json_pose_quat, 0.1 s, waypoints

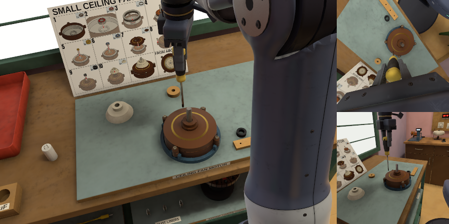R 492 -101 257, 0 0 -100, -73 69 0, 33. Base. Camera 22 190 674, 61 -31 -73, -53 -84 -8
{"arm": {"position": [0.492, -0.101, 0.257], "rotation": [0.002, -0.395, 0.918, -0.001], "gripper": 0.033}, "base": [0.000, 0.000, 0.000]}

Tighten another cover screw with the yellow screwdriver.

{"arm": {"position": [0.494, -0.092, 0.257], "rotation": [0.002, -0.515, 0.857, -0.001], "gripper": 0.024}, "base": [0.001, 0.001, 0.000]}
